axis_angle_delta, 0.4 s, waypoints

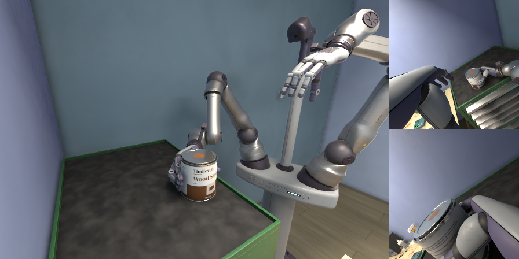R 609 -138 58, 42 88 -22, 90 -43 1, 106, tips 18 -18 134, 28 112 138, 5 107 139, -17 107 134. L 383 66 289, 12 -18 -98, -92 34 -18, 106, tips 17 20 132, 29 -123 132, 6 -124 133, -18 -124 129. Camera 993 139 343, -76 -58 -29, -61 80 1

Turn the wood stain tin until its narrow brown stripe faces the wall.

right position: 0.0 0.1 -0.2; rotation: 0.01 0.99 0.16 0.4; gripper: 10.5; thumb: -0.2 -0.9 -0.7; index: 0.2 1.8 -1.0; middle: 0.0 1.6 -0.6; ring: -0.2 1.8 -0.6
left position: 0.0 0.0 0.0; thumb: 0.0 0.0 0.0; index: 0.0 0.0 0.1; middle: 0.0 0.0 0.0; ring: 0.0 0.0 0.0
